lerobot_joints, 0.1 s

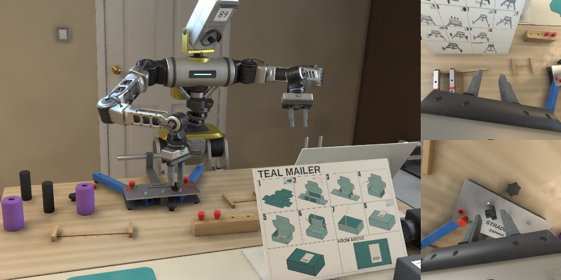R joints 64 39 -71 89 70 -91 7, 481 -197 81, 0 0 -100, 64 -77 0, 42. L joints 77 77 -70 126 71 -69 36, 457 275 253, 57 -15 -81, -26 -97 -1, 36. Torso joints 419. Base. Camera 1925 -550 670, -91 30 -28, 30 95 4
{"right_j1.pos": 63.6, "right_j2.pos": 38.8, "right_j3.pos": -71.2, "right_j4.pos": 89.5, "right_j5.pos": 69.7, "right_j6.pos": -91.5, "right_j7.pos": 7.2, "right_grip.pos": 38, "left_j1.pos": 77.4, "left_j2.pos": 76.7, "left_j3.pos": -69.8, "left_j4.pos": 125.9, "left_j5.pos": 71.5, "left_j6.pos": -68.6, "left_j7.pos": 36.4, "left_grip.pos": 33, "t1.pos": 419.2, "forward.pos": 0.0, "left.pos": 0.0, "turn_left.pos": 0.0}

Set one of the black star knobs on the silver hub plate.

{"right_j1.pos": 62.2, "right_j2.pos": 38.5, "right_j3.pos": -71.8, "right_j4.pos": 88.3, "right_j5.pos": 68.5, "right_j6.pos": -89.6, "right_j7.pos": 6.7, "right_grip.pos": 38, "left_j1.pos": 77.4, "left_j2.pos": 76.7, "left_j3.pos": -69.8, "left_j4.pos": 125.9, "left_j5.pos": 71.5, "left_j6.pos": -68.6, "left_j7.pos": 36.4, "left_grip.pos": 33, "t1.pos": 419.2, "forward.pos": 0.0, "left.pos": 0.0, "turn_left.pos": 0.0}
